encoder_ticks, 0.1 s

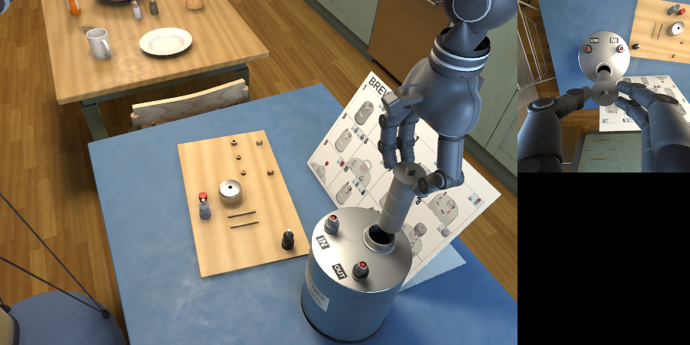R joints 123 22 -134 68 -74 39 33, 955 -286 395, -1 0 -100, -11 99 0, 40, tips 0 -32 177, 15 31 178, -15 31 178. Torso joints 784. Base. Camera 651 -658 845, 13 67 -73, 98 -19 0
3444,2297,529,2818,1201,2491,2425,40,0,-32,177,15,31,178,-15,31,178,784,0,0,2048

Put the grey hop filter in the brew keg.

3444,2303,533,2830,1203,2484,2432,25,0,-25,175,15,26,177,-15,25,177,784,0,0,2048
